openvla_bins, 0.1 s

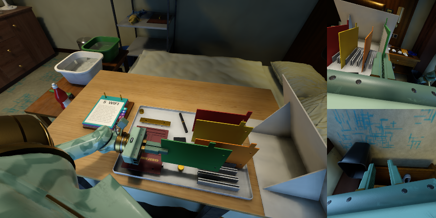R 314 915 375, 38 76 52, 4 -58 81, 30. L 4 130 479, 98 14 -12, -18 71 -68, 2. Base. Head 39 46. Camera 1361, 0 -70 -72

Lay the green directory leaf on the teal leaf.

128 128 128 128 128 128 69 107 123 129 128 128 128 0 128 128 128 128 128
